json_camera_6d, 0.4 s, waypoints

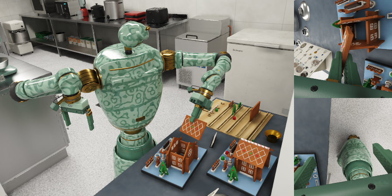R -284 113 1019, 9 88 46, -92 -11 37, 110. L 216 104 1130, -41 91 -4, 72 35 60, 7. Base. Camera 871, -9 -88 -47
{"right": {"position": [-0.284, 0.113, 1.019], "rotation": [-0.379, 0.460, -0.803, -0.921, -0.107, 0.373], "gripper": 0.110}, "left": {"position": [0.216, 0.104, 1.130], "rotation": [-0.556, -0.220, 0.801, 0.722, 0.350, 0.597], "gripper": 0.007}, "base": [0.000, 0.000, 0.000]}

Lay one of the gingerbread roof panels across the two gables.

{"right": {"position": [-0.284, 0.112, 1.018], "rotation": [-0.379, 0.460, -0.803, -0.921, -0.106, 0.374], "gripper": 0.110}, "left": {"position": [0.162, 0.141, 1.109], "rotation": [-0.761, -0.201, 0.617, 0.511, 0.401, 0.760], "gripper": 0.005}, "base": [0.000, 0.000, 0.000]}
